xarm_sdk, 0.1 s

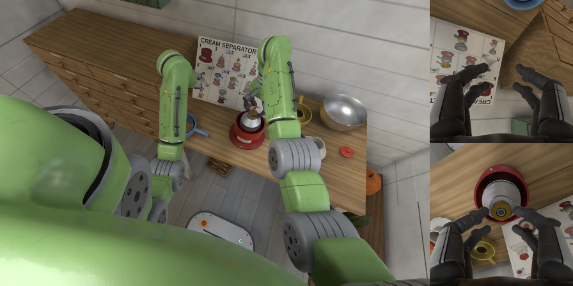R 590 55 176, 0 -1 -100, 39 92 -1, 39, tips 18 -28 147, 18 27 147, -18 27 146, -18 -27 146. L 575 355 223, 59 25 -77, -39 92 0, 43, tips 18 29 146, 18 -29 146, -18 -29 147, -18 29 146. Base. Camera 94 27 738, 44 19 -88, 40 -92 0
right.set_servo_cartesian([589.7, 54.9, 176.0, -179.6, -0.1, 156.7])
right.set_gripper_position(264)
right.move_thumb(18.2, -27.7, 146.9)
right.move_index(18.4, 27.5, 146.7)
right.move_middle(-18.4, 27.0, 146.5)
right.move_ring(-18.4, -27.2, 146.5)
left.set_servo_cartesian([575.1, 355.3, 222.7, -179.8, 39.8, -156.6])
left.set_gripper_position(287)
left.move_thumb(18.5, 29.4, 146.4)
left.move_index(18.4, -29.2, 146.4)
left.move_middle(-18.4, -28.7, 146.6)
left.move_ring(-18.4, 28.7, 146.3)
base.move(0.0, 0.0, 0.0)

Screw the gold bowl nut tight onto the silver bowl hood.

right.set_servo_cartesian([591.0, 63.7, 176.0, -179.8, 0.3, 185.2])
right.set_gripper_position(263)
right.move_thumb(18.2, -27.5, 146.9)
right.move_index(18.4, 27.4, 146.8)
right.move_middle(-18.4, 27.3, 146.5)
right.move_ring(-18.4, -27.3, 146.4)
left.set_gripper_position(286)
left.move_thumb(18.5, 29.5, 146.4)
left.move_index(18.4, -29.7, 146.3)
left.move_middle(-18.4, -28.2, 146.4)
left.move_ring(-18.4, 28.3, 146.4)
base.move(0.1, -0.1, 0.0)
